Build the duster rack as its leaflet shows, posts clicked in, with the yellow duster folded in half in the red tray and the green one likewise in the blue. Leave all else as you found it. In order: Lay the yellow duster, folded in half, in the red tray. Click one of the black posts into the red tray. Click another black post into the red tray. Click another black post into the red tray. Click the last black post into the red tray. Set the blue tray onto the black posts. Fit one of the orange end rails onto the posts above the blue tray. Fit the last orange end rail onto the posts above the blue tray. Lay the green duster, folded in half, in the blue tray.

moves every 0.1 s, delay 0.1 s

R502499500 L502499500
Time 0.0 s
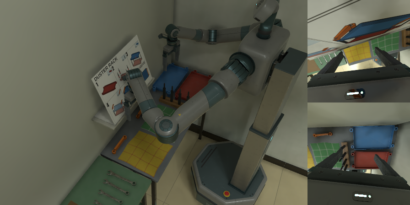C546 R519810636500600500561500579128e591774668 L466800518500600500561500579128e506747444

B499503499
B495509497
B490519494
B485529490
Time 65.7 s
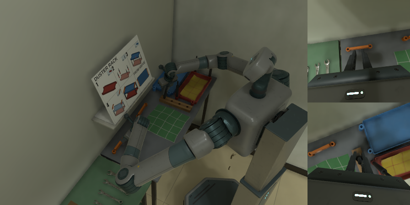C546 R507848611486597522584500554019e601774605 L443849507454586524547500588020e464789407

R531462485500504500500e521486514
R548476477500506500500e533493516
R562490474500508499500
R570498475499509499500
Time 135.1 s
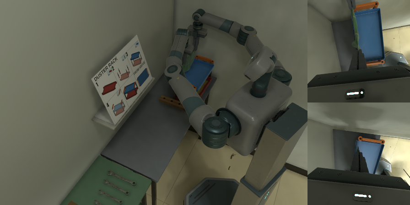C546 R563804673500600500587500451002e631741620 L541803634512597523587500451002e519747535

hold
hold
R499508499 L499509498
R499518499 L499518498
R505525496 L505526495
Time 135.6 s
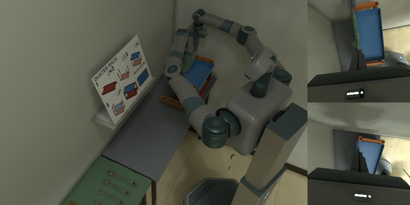C546 R563806673500600500587500451002e630742619 L541806634512597522587500451002e519748535

R513527492 L512526491
R521525488 L520525487
R524524485 L524523485e496517496
R525522484 L525523484e498517497
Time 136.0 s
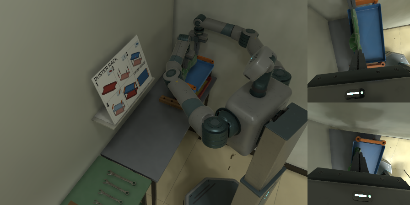C546 R568815671500600500587500451002e638747620 L546814632512597523587501451002e517755533

R525523484 L525523484
R525523485 L524524484
R525523485 L525524484
R525523485e526509498 L525523484
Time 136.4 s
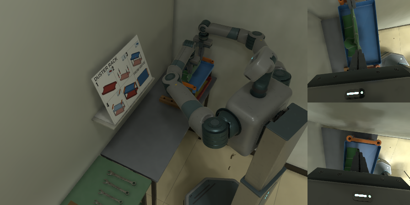C546 R576823666500600500587500451002e648752620 L553822627512597523587501451002e516761532

R525522485 L526523484
R526523485 L525523485
R525522485 L525523485
R523521486 L522521486
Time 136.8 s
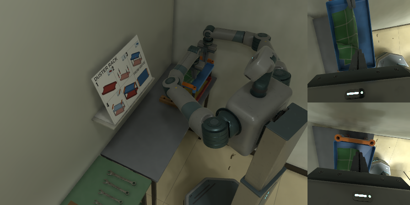C546 R584831662500600500587500451002e658754619 L562830623512597523587501451002e517767530

R520518488 L520518488
R513511491 L513512491
L507506494
R502501497
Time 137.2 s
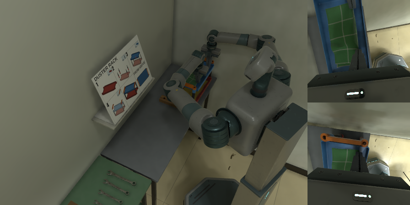C546 R589835659500600500587500451002e663756618 L567835621512597523587501451002e518770530

hold
hold
hold
R500498498500500500518 L500499498500500500518
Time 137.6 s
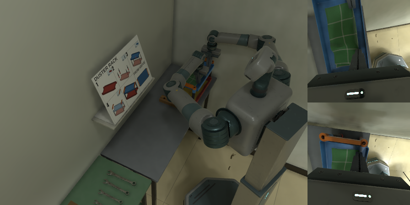C546 R589836659500600500587500451002e663756618 L567835620512597523587500451002e518771530

R500498498
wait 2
L500498499
R501494498 L501494498
R503489498 L503489497
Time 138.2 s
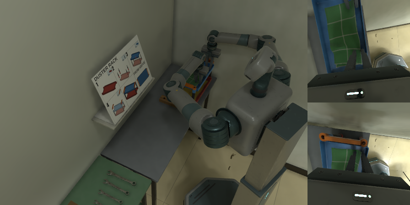C546 R589836659500600500587500451020e663756618 L567835620512597522587500451020e518770530

R504482497 L504482496
R505477496 L504478497
R504473495 L499479506501500499500
R504470495 L491483517503500498500
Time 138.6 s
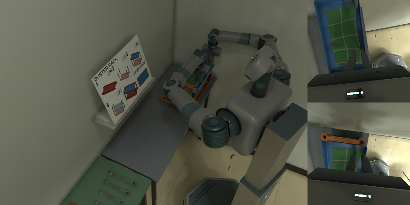C546 R590831659500600500587500451020e666754618 L568830620512597523587500451020e517768530

R505464493 L482489531506500497500
R506457491e508481500 L476493541509500495500
R509452486 L473498548512500494500
R512452481 L473502549514500493500
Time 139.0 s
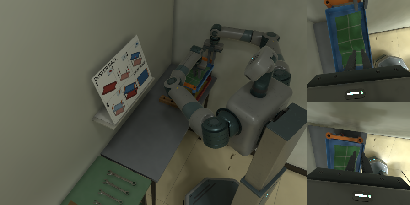C546 R592819657500600500587500451020e669748618 L563827630516595528587500451020e520766532

R514454477 L475511538512499494500
R515458477 L478518524510499495500
R512465480 L480520505e491514492
R510473484 L482517489
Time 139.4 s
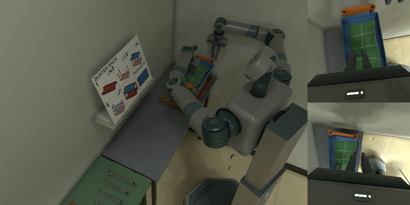C546 R596805651499600500587501451020e675743617 L555830642522589539587500451020e521769531

R506483489 L482510478
L483503471
L484494469
L487485469
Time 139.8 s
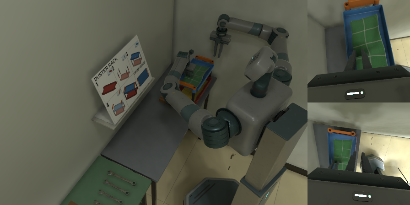C546 R598800648500600500587500451020e677742616 L549834636522588541587501451020e509774525

L491472473
L495462476
L498461482
L499467486
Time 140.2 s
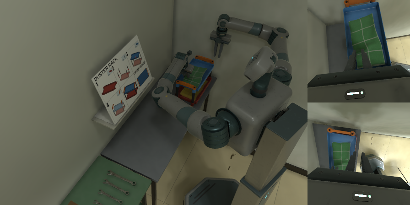C546 R598800648500600500587500451020e677742616 L547826628522588541587501451020e500772520

L499478491
hold
hold
hold
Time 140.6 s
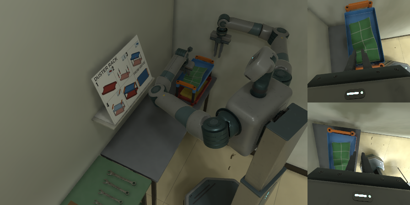C546 R598800648500600500587500451020e677742616 L546819626522588541587500451020e498769520

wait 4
L501498499
hold
hold
L500499499
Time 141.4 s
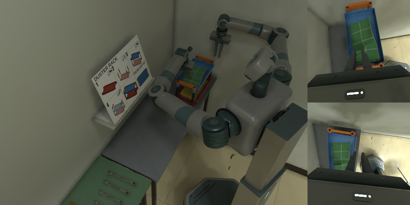C546 R598800648500600500587500451020e677742616 L546819626522588541587500451020e498769520

hold
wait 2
R497496493500500500540 L501488493500500500540
R495494487500500500540 L502477486499500501540e492485499
R492490479500500500540 L504465472498500501540e484480495
